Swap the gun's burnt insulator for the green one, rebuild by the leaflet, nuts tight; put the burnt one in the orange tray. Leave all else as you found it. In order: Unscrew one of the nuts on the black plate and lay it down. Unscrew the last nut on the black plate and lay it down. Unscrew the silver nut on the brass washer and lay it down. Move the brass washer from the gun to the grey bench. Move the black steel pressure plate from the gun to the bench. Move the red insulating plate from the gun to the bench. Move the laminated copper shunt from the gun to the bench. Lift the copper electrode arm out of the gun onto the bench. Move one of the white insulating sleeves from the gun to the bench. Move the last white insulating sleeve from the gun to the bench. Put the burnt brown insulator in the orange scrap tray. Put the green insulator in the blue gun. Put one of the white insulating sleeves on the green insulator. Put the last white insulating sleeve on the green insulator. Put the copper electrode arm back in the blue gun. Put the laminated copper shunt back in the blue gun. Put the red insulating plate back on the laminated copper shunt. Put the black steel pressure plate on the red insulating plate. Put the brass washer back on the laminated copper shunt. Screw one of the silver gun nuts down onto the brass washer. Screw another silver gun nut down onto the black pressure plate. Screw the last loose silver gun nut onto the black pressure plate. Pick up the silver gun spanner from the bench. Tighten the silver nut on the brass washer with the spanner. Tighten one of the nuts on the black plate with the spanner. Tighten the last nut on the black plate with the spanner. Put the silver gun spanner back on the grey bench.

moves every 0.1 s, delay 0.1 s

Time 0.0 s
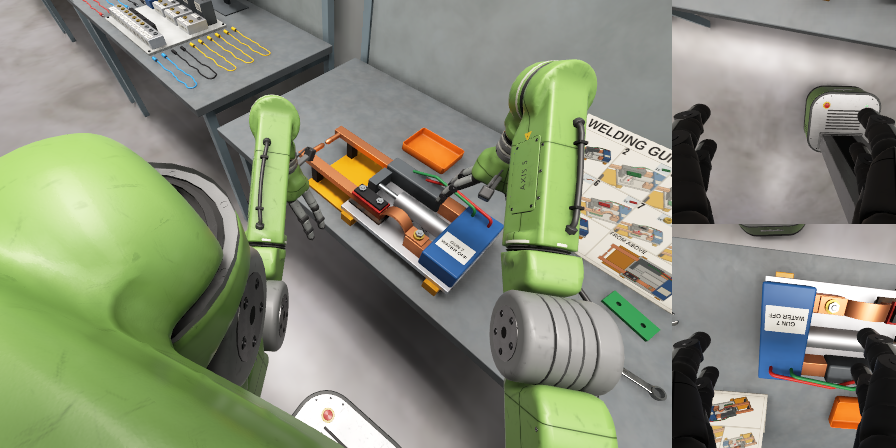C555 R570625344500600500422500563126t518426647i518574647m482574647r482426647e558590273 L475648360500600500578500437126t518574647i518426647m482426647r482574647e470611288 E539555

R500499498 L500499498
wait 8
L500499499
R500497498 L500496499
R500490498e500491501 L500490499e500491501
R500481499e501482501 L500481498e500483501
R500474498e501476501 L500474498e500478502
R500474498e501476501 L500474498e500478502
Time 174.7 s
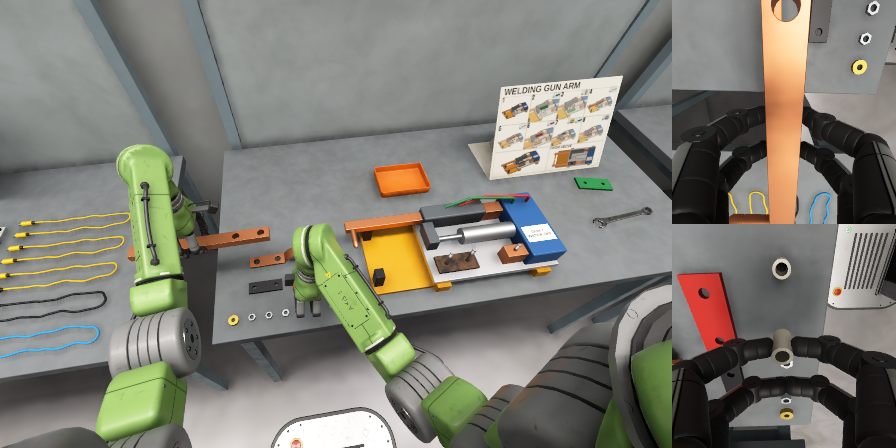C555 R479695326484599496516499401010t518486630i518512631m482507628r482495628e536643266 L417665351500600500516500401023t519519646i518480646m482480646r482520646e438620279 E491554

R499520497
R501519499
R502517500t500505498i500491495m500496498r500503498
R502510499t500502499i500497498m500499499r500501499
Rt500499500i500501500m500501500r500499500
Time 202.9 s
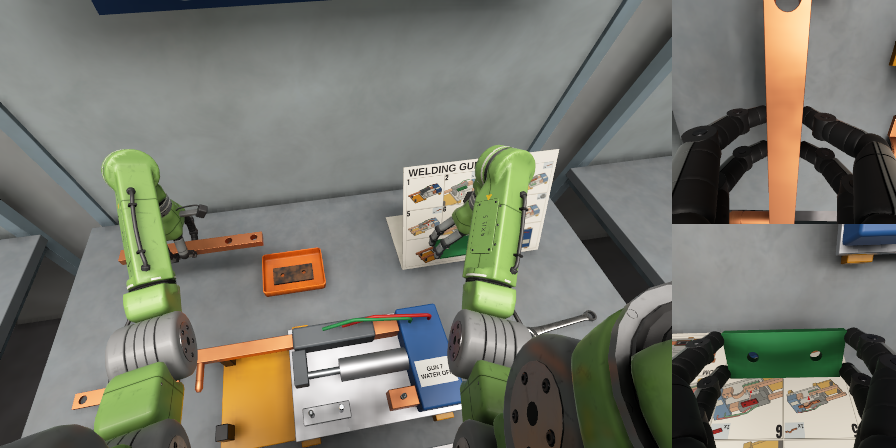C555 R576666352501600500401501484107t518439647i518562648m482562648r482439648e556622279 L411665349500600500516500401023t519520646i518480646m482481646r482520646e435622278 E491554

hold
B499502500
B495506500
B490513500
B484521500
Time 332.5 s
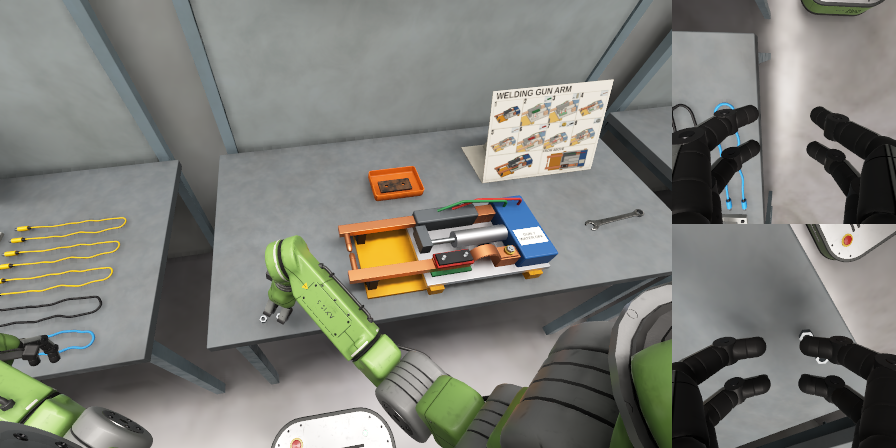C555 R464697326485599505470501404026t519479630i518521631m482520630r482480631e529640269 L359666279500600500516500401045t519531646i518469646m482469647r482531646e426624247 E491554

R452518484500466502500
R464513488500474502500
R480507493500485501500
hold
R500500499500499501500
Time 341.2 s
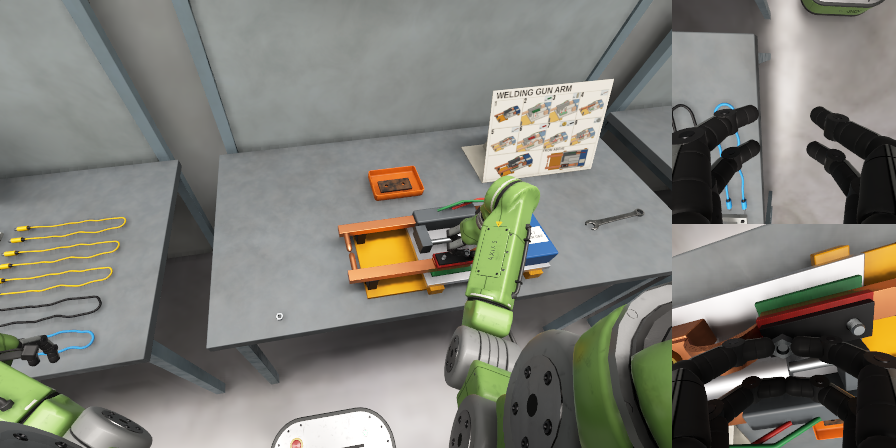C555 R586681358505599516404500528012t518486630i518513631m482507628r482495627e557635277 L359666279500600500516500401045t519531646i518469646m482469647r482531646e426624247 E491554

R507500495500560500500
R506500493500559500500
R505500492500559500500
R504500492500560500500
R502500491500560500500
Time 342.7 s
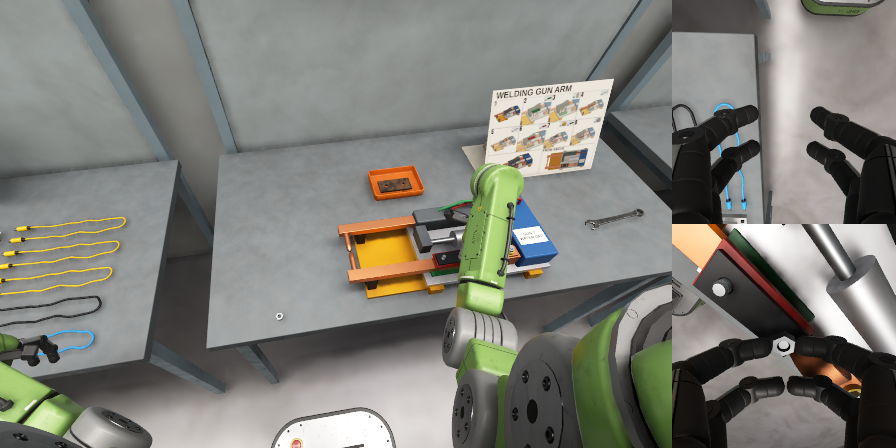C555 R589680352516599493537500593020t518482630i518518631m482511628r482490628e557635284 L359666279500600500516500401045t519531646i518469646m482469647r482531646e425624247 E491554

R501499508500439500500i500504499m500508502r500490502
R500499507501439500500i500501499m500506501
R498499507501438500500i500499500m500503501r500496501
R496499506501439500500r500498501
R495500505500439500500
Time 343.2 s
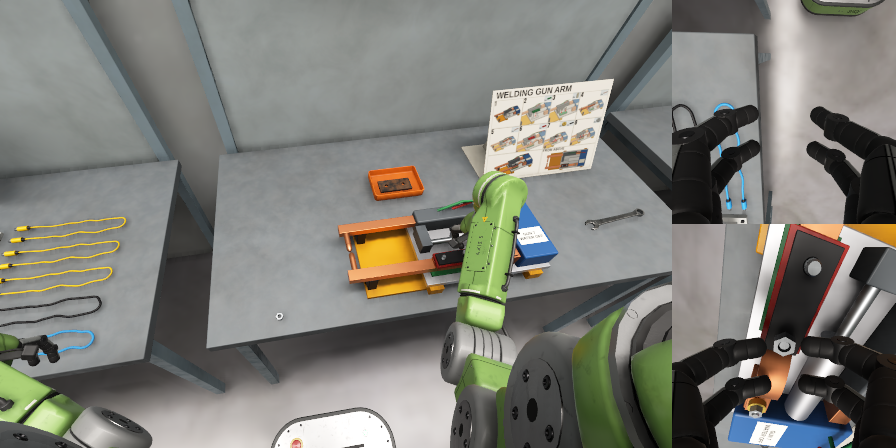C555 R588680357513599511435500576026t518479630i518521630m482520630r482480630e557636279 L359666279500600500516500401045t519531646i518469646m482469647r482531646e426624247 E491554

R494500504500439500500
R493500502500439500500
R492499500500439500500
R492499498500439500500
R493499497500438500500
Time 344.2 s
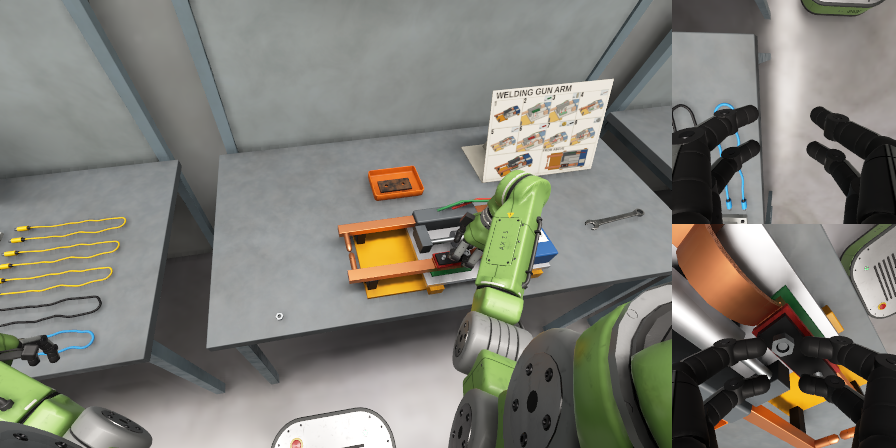C555 R580680355483599504474500404025t518479630i518521631m482520630r482480631e561629282 L359666279500600500516500401045t519531646i518469646m482469647r482531646e425624247 E491554

R501499491500439500500
R502500491500439500500
R503499492500438500500
R505499492500438500500t500503500i500497500m500498500r500503500
R507499494500439500500t500506500i500495500m500496500r500505500
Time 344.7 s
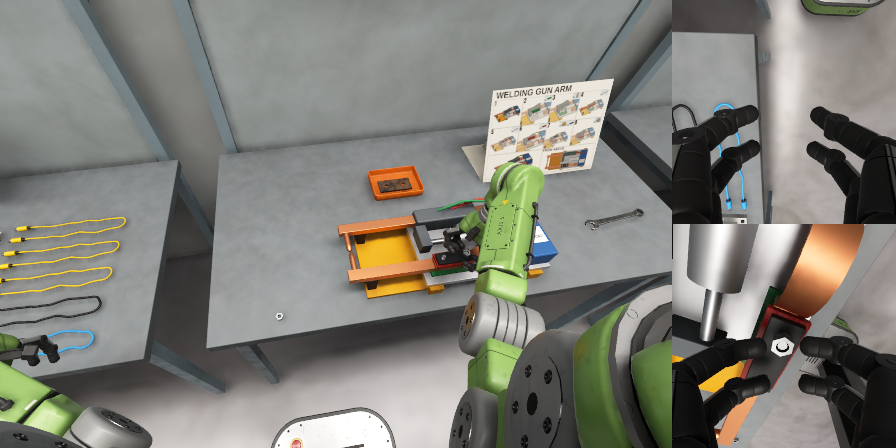C555 R582680351488598487573500431024t518480630i518520631m482520630r482480631e561621287 L359666279500600500516500401045t519531646i518469646m482469647r482531646e425624247 E491554

R507499495500442500500i500495500m500496500r500505500
R505499497500462500500i500495500m500496500r500505500
Rt500497500i500495500m500496500r500505500
Rm500496500r500504500
Rt500500499i500499499m500499500r500501499
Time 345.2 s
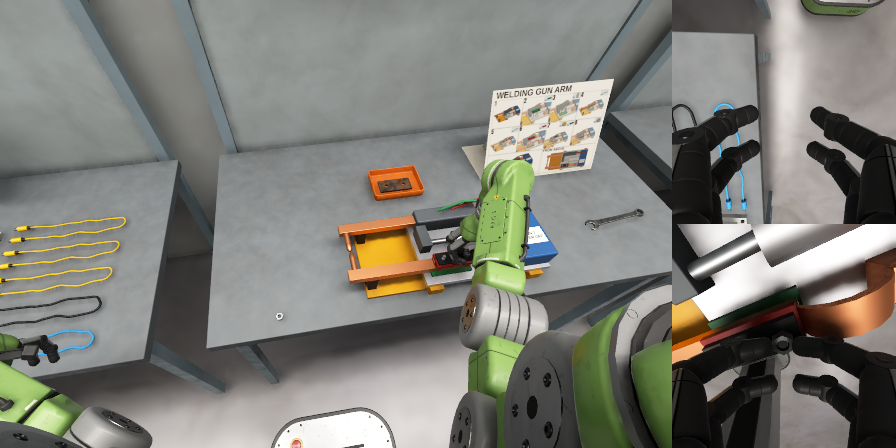C555 R584680350497598483598500480016t518482630i518514631m482514630r482488631e560617288 L359666279500600500516500401045t519531646i518469646m482469647r482531646e426624247 E491554

Rt500504499i500496498m500497499r500503498
R499500499500502500500t500506498i500493496m500495497r500505497
R497499500500519500500t500505498i500492496m500494497r500506497
R494500501500542500500t500506498i500491496m500495498r500506498
R494500503500558500500m500496498e503505497
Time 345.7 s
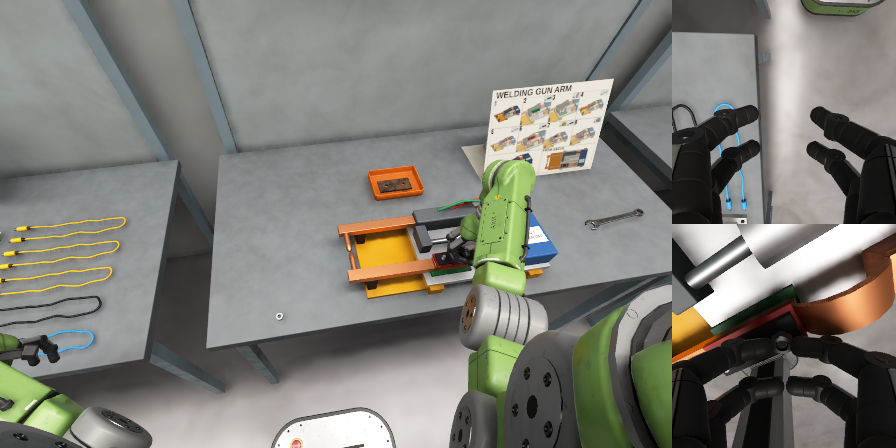C555 R583680350492598484589500454012t518485630i518513630m482508628r482494627e561619287 L359666279500600500516500401045t519531646i518469646m482469647r482531646e426624247 E491554

R494500505500562500500i500490496m500497499
R496500506500562500500i500490495
R497500507500561500500
R499500508500561500500
R501501508501561500500
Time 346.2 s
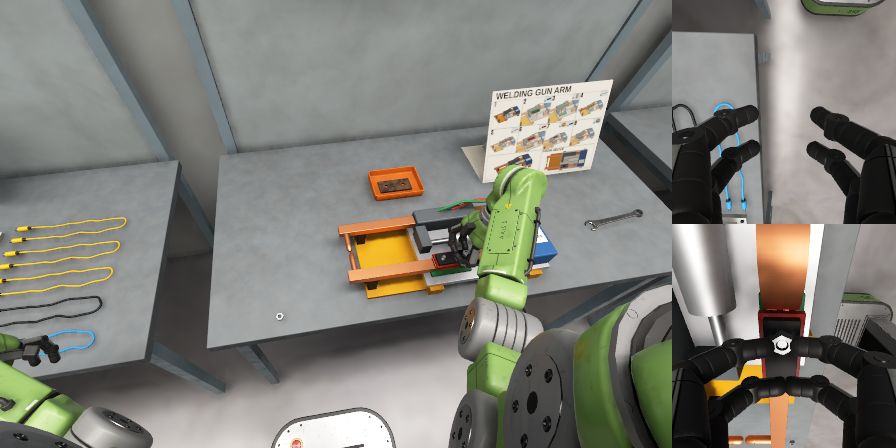C555 R580680354483599499500499400012t518485630i518513631m482507628r482494628e561626284 L359666279500600500516500401045t519531646i518469646m482469647r482531646e426625248 E491554

R503501507501562500500i500491496m500499500
R505501507500562500500i500492496r500501500
R507501505500562500500
R508501504500562500500t500504498
R509501502500562500500m500500499r500500499
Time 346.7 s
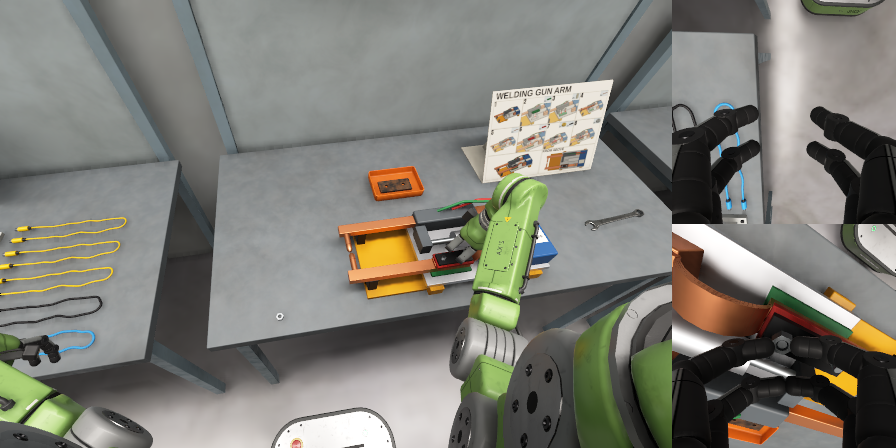C555 R583680358492599515411500454012t518485630i518513631m482507628r482494628e559633279 L359666279500600500516500401045t519531646i518469646m482469647r482531646e426625247 E491554

R510501500500561500500
R510501498501561500500i500493497
R510501496500562500500i500492496m500499500r500501500
R509501495500562500500t500505498i500491496m500498500r500502500
R508501493500562500500m500498499r500502499
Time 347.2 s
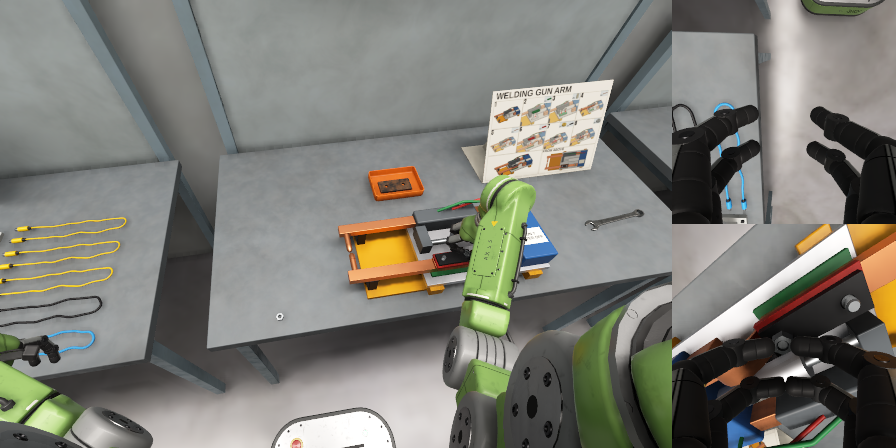C555 R587680358508599515412500548012t518486630i518513631m482508628r482494628e557636277 L359666279500600500516500401045t519531646i518469646m482469647r482531646e426625247 E491554

R506501492500562500500
R505501491500562500500t500504498m500499499r500501499
R503501490500561500500i500491496
R501501490499561500500t500503498i500492496
R499501490499561500500
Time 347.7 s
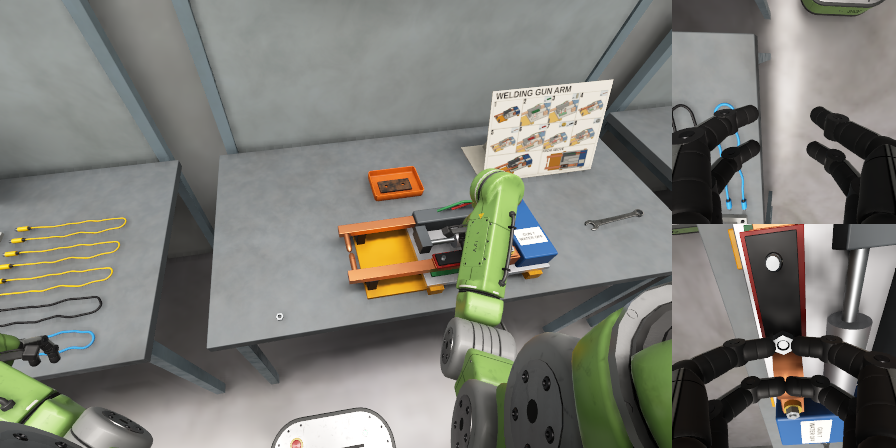C555 R589680354517599498513500599012t518486630i518514631m482508628r482494628e557636283 L359666279500600500516500401045t519531646i518469646m482469647r482531646e426624247 E491554

R498501490500560500500t500502499i500493497m500499500r500501500
R498501493500542500500t500501500i500497499m500499500r500501500
Rt500500501i500500501m500501500r500499500
R500500498499501500500t500499500i500501500
R501500499499495500500t500498500i500502500m500502500r500498500
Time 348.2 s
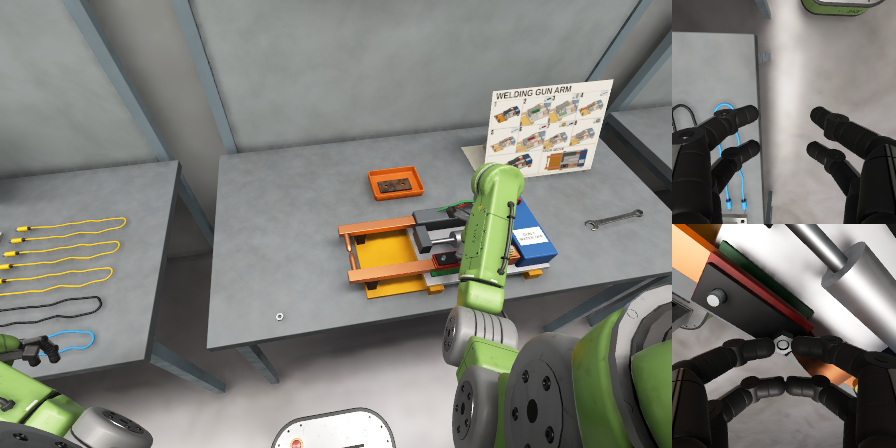C555 R588680351513599489566500575012t518486630i518514631m482508628r482493628e558635286 L359666279500600500516500401045t519531646i518469646m482469647r482531646e426625247 E491554

R502501501500478500500t500497500i500503500m500503500r500497500
R503500504500456500500t500495500i500505500m500506500r500494500
R503499507500443500500t500495500i500507499m500509501r500489501
R501499508501439500500i500506499m500508502r500490502
R500499507501439500500i500502500m500506502r500493502
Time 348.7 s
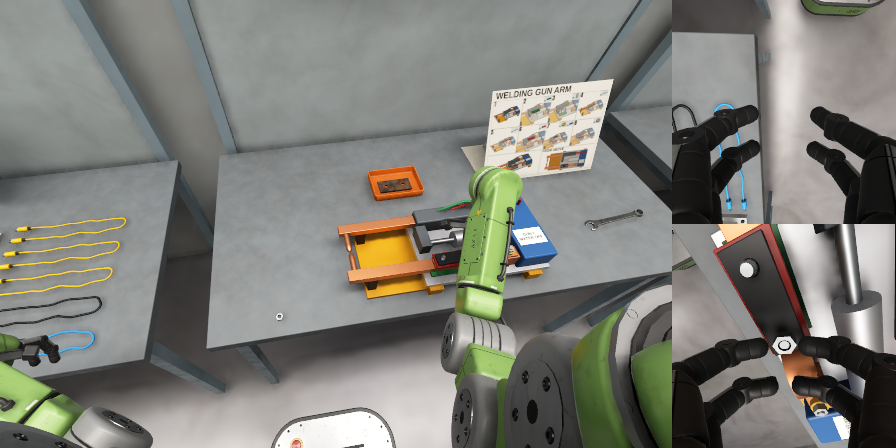C555 R589681354517599498509501600025t518480630i518520631m482516628r482485628e557636283 L359666279500600500516500401045t519531646i518469646m482469647r482531646e426624247 E491554

R498499507500439500500
R496500506500439500500m500502501r500498501
R495500506500439500500i500499500
R494500504501439500500
R493499503501439500500
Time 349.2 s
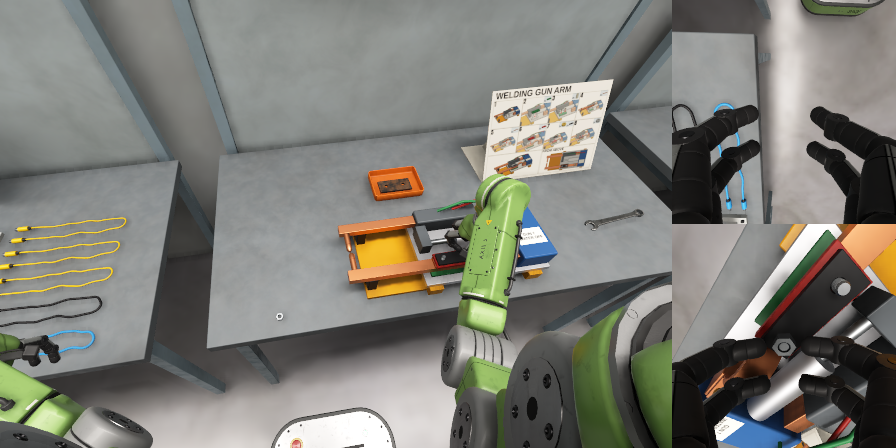C555 R587681358508599515411500545026t518479630i518521631m482520630r482480630e557636278 L359666279500600500516500401045t519531646i518469646m482469647r482531646e426624247 E491554

R493500500500439500500
R492500499500439500500
R493500497500439500500
R493499496500439500500
R494499494500439500500
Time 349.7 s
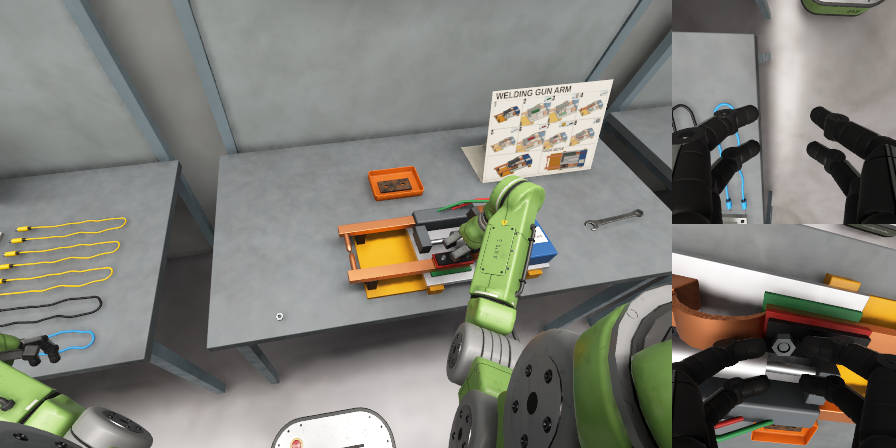C555 R582681358490599514418500442026t518479630i518521631m482520630r482480630e559633279 L359666279500600500516500401045t519531646i518469646m482469647r482531646e426624247 E491554

R495499492500439500500
R497499491500439501500
R498499491500439501500
R500500491500439500500
R502500491500439500500
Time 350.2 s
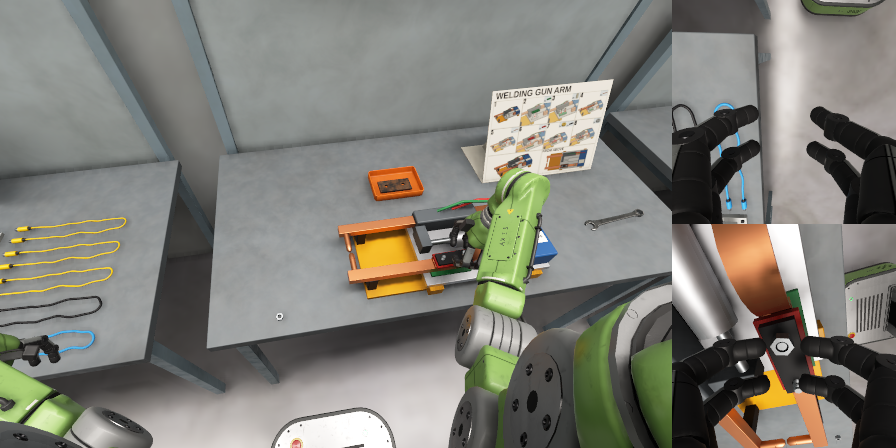C555 R580681354483598498512500401026t518479630i518521631m482520630r482480630e561627284 L359666279500600500516500401045t519531646i518469646m482469647r482531646e426625247 E491554

R504499492500438500500
R505499492500439500500t500502500i500498500m500498500r500501500
R506500493500439500500t500505500i500495500m500495500r500505500
R507500494500440500500i500495500
R506499497500458500500t500504500i500495500m500495500r500505500
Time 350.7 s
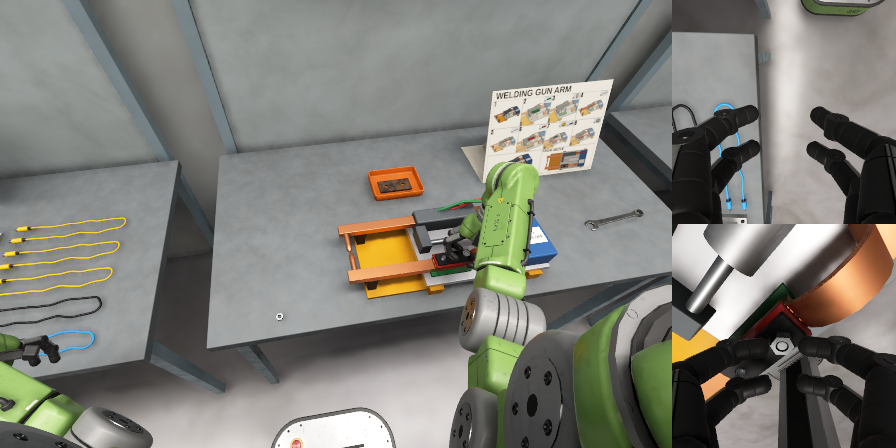C555 R583681350494598484593500464019t518483630i518517631m482517630r482483630e561619287 L359666279500600500516500401045t519531646i518469646m482469647r482531646e426624247 E491554

R502499498500481500500t500498500i500495500m500495500r500505500
Ri500495500m500495500r500505500
Rt500500499i500497498m500498499r500502499
Rt500504498i500495496m500496497r500504497
R500500499500502500500t500506498i500492495m500494496r500505496
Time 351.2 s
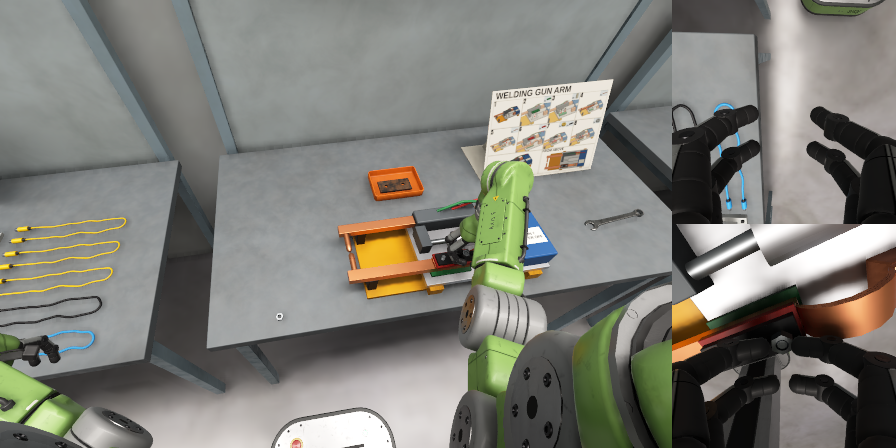C555 R584681349496598483598500480015t518482630i518514631m482511630r482488630e560618288 L359666279500600500516500401045t519531646i518469646m482469647r482531646e425625247 E491554

R497499501500520500500i500493496m500495497
R494499502500543500500t500505499i500493497m500497499r500503499
R494500504501557500500i500492497m500498500r500502500
R494500505500561500500t500506498i500490496m500497500r500503500
R496501506500562500500m500497499r500503499
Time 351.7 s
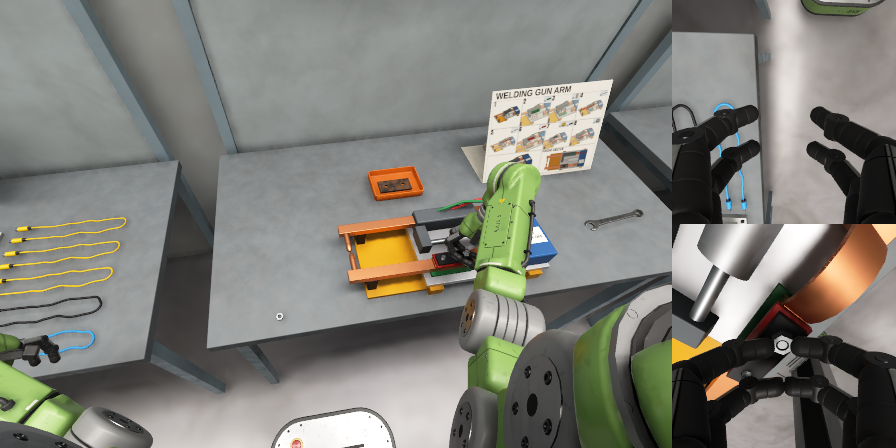C555 R582681351488599488569500428012t518485630i518513630m482507627r482493627e561621287 L359666279500600500516500401045t519531646i518469646m482469647r482531646e426625248 E491554

R497501507500562500500
R500501508500562500500
R501501508500562500500
R504501507500562500500
R505501506500561500500t500504498i500491496m500499500r500502500
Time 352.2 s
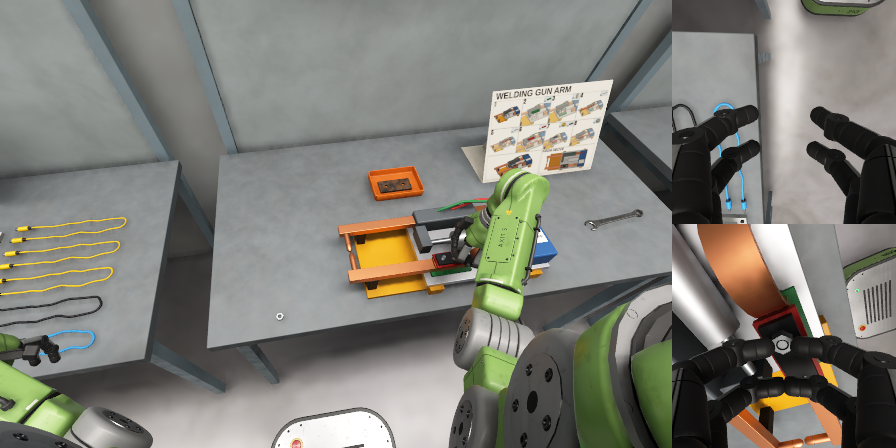C555 R581681356484599505468500405011t518486630i518513631m482506628r482493627e561630283 L359666279500600500516500401045t519531646i518469646m482469647r482531646e426625248 E491554

R507501505500562500500
R508501504500562500500i500492496r500501500
R509502502501562500500
R510501500501561500500m500499499
R510502498500561500500i500493497
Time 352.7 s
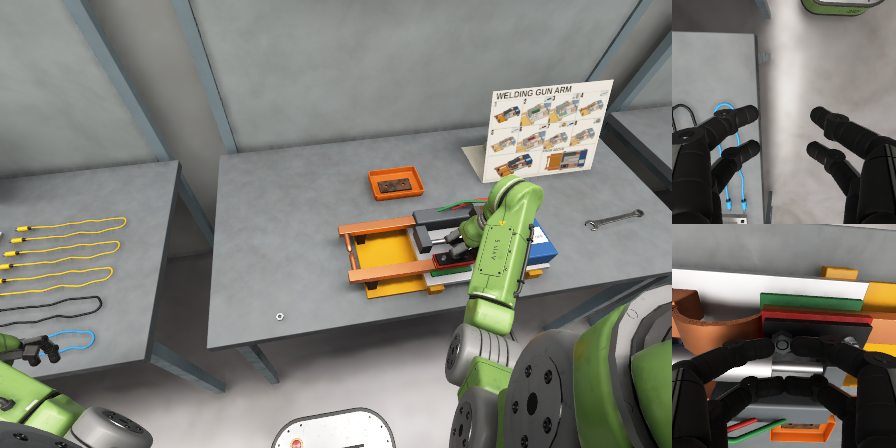C555 R585681359499598518400500496011t518486630i518513631m482506628r482493628e558636278 L359666279500600500516500401045t519531646i518469646m482469647r482531646e426625247 E491554

R510502496500562500500
R509502494500562500500t500503499
R508502493500561500500
R506502491500562500500
R505502490500562500500
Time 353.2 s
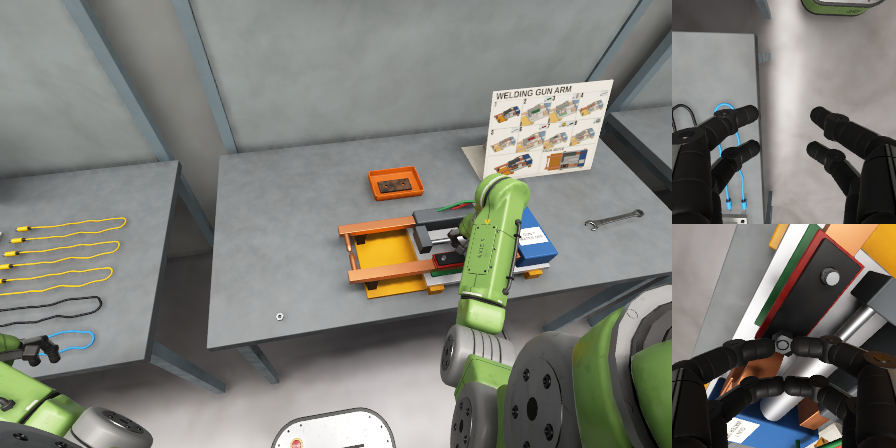C555 R589681357515598509450500587012t518486630i518513631m482507628r482493628e557638280 L359666279500600500516500401045t519531646i518469646m482469647r482531646e426625247 E491554

R503502490499561500500
R501502489499561500500
R499502490499561500500
R498502490500561500500i500494497m500499500r500501500
R498501493500542500500t500501500i500497499m500499500r500501500
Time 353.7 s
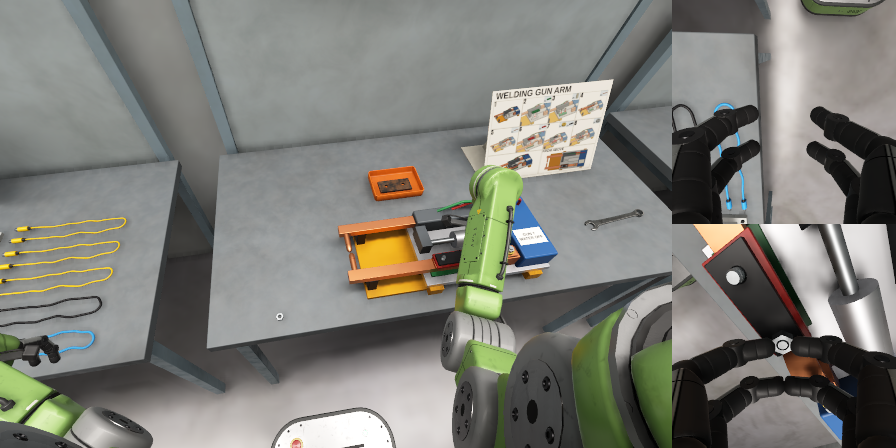C555 R589681352514599491553500585012t518486630i518513631m482507628r482493628e558636285 L359666279500600500516500401045t519531646i518469646m482469647r482531646e426625247 E491554

R499501496t500499500i500501500m500501500r500499500
R500501498499502500500
R501501498499496500500t500498500i500502500m500502500r500498500
R502500501499478500500t500497500i500503500m500503500r500497500
R503500504500456500500t500495500i500505500m500506500r500494500
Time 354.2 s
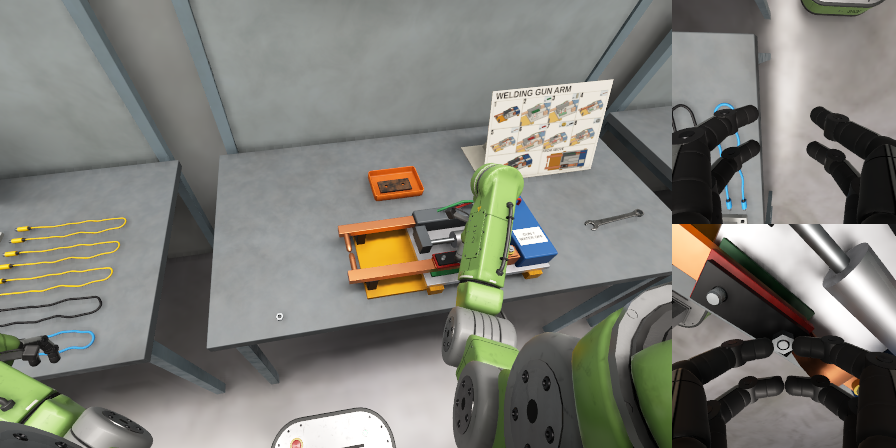C555 R589681351514598490557500582016t518484630i518515631m482509628r482491628e558636286 L359666279500600500516500401045t519531646i518469646m482469647r482531646e426624247 E491554

R502500507500442500500t500495500i500508500m500510501r500490501
R501500507500439500500t500497500i500506500m500509502r500491502
R500499507501439500500i500502500m500507502
R499500507501439500500r500497501
R497499507501439500500r500498501
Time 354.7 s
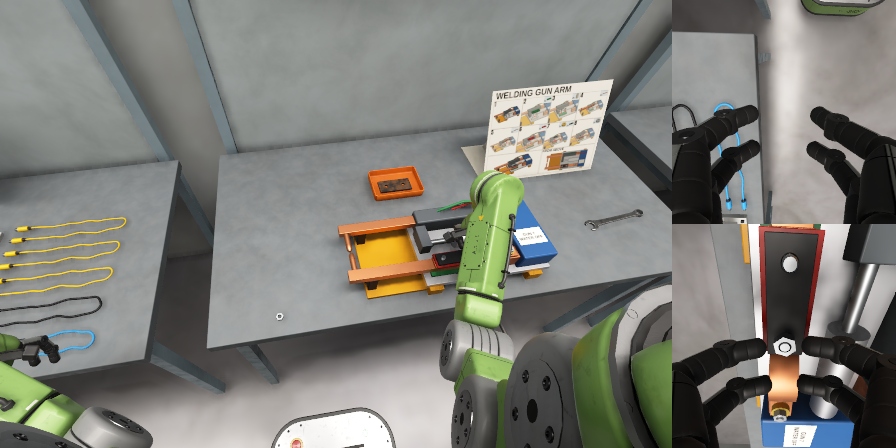C555 R589681356515599508456500590027t518479630i518522631m482519630r482481630e557638280 L359666279500600500516500401045t519531646i518469646m482469647r482531646e426625247 E491554

R495499506500439500500i500499500
R494500503500439500500
R493500502500439500500
R492500500500439500500
R492499500501439500500
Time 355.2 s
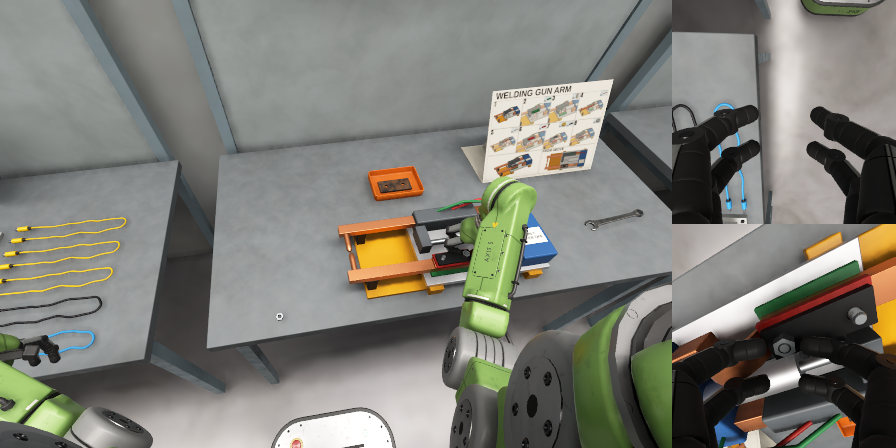C555 R586681359503599517401500515026t518479630i518521631m482520630r482480631e557638278 L359666279500600500516500401045t519531646i518469646m482469647r482531646e426625247 E491554

R492499497500439500500
R493500495500439500500
R494499494500439500500
R495500493500439501500
R497499492500439500500
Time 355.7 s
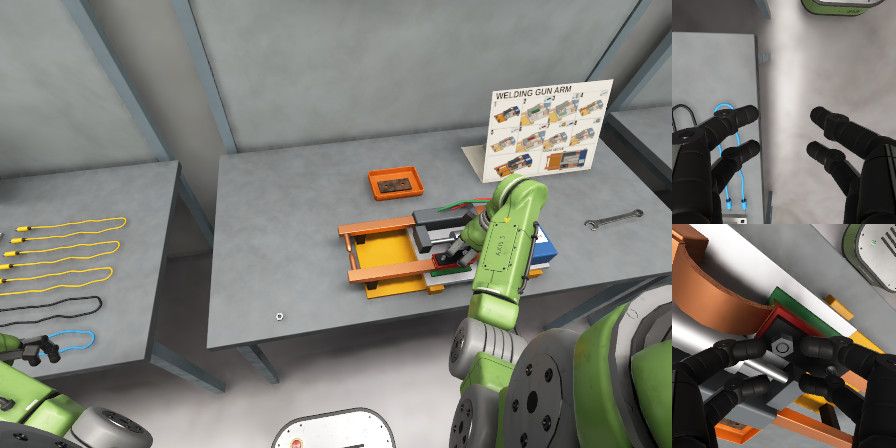C555 R581681357486599510441500420026t518479630i518521631m482520630r482480631e560634280 L359666279500600500516500401045t519531646i518469646m482469647r482531646e426625247 E491554

R499499491500439500500
R500499491500438500500
R501499491500438500500
R503499491500438500500
R505499492500438500500t500502500i500498500m500498500r500502500
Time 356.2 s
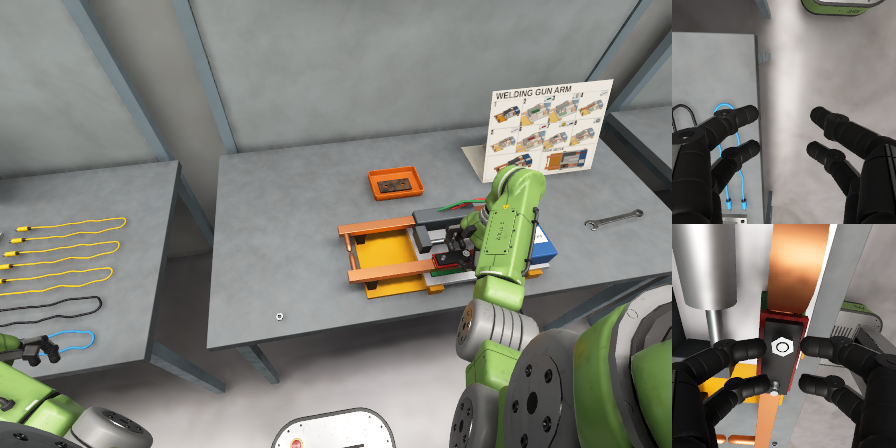C555 R581681352485599493543500410026t518479630i518521631m482520630r482480631e561627285 L359666279500600500516500401045t519531646i518469646m482469647r482531646e426625247 E491554

R506500493500439500500t500505500i500495500m500495500r500505500
R507500495500441500500i500495500r500505500
R506500496500458500500t500504500i500495500m500495500r500505500
R503499498500481500500t500503500i500495500m500495500r500505500
R501499499500496500500i500495500m500496500r500504500
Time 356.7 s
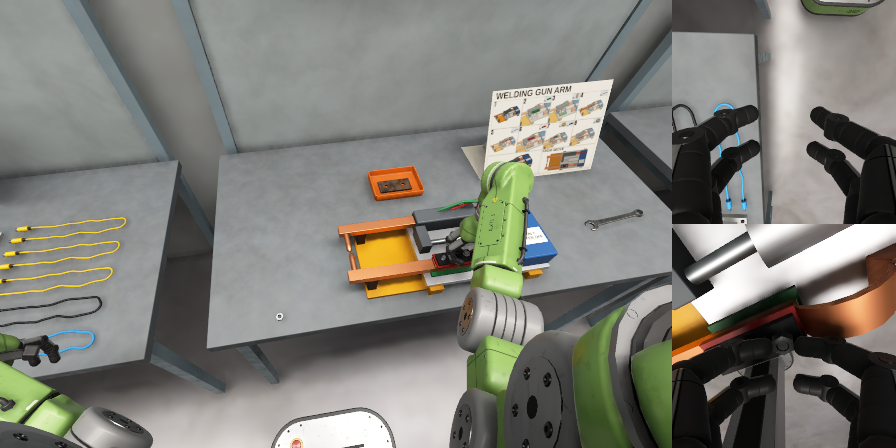C555 R584681349496598483598500479015t518484630i518515631m482515631r482485631e560620287 L359666279500600500516500401045t519531646i518469646m482469647r482531646e426625247 E491554

Rt500499499i500498498m500498498r500502498
R500500499500502500500t500501498i500495496m500497497r500504497
R498500500500520500500t500503497i500493495m500495496r500506496
R495500502500543500500
R493500504500557500500t501505499i500492497m500495499r500505498
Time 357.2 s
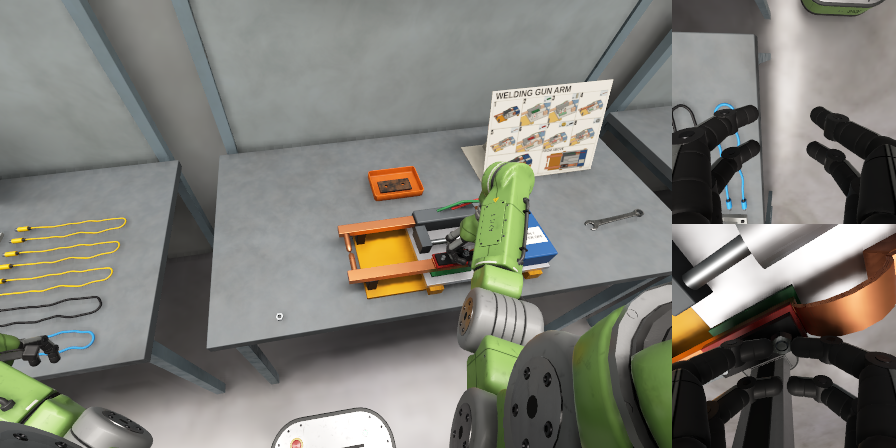C555 R583681350492598485588500453013t518485629i518513629m482508627r482493627e561621287 L359666279500600500516500401045t519531646i518469646m482469647r482531646e426624247 E491554

R494500505500561500500
R496500506500562500500t500505499i500491497m500497500
R498500507500562500500t500505498
R500501508500562500500
R501501508501561500500
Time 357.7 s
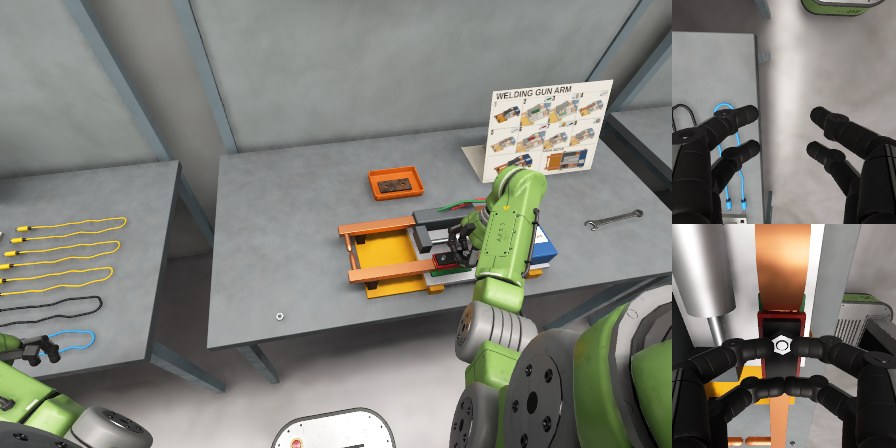C555 R580681354483599498511500401012t518485630i518513631m482506627r482493627e562628285 L359666279500600500516500401045t519531646i518469646m482469647r482531646e426625247 E491554

R504501507501561500500
R505501506500562500500
R507501505500562501500t500504498i500492496r500502500
R508502504500562500500m500499500
R509502502500562500500
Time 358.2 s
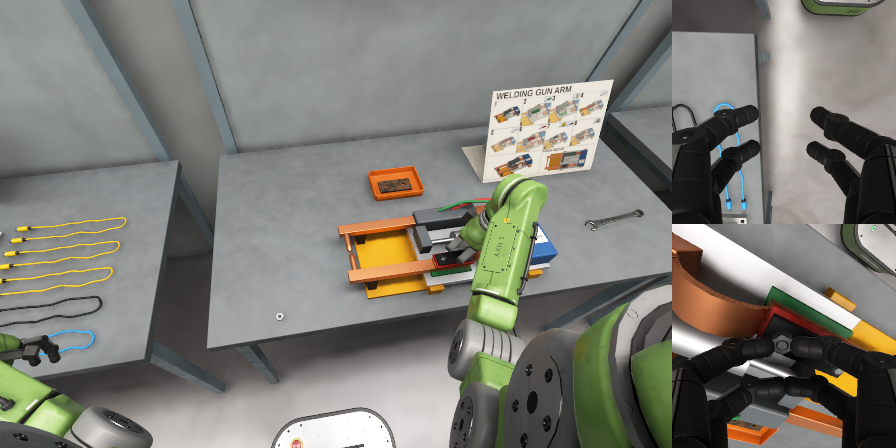C555 R583681358492599515411500454012t519486630i518513631m482507628r482493628e559636279 L359666279500600500516500401045t519531646i518469646m482469647r482531646e426625247 E491554

R510502500500562500500i500493496r500501499
R510502498500561500500
R510502496500561500500t500503498
R509502494500561500500i501493497
R508501493500562500500
